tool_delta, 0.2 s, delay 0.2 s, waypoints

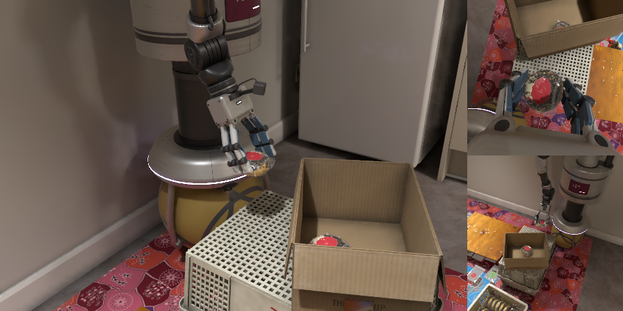R 25 465 894, 36 90 -24, -62 4 -79, 76. Camera 964, -2 45 89, 100 4 0

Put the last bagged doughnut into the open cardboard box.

R574482445505500489499
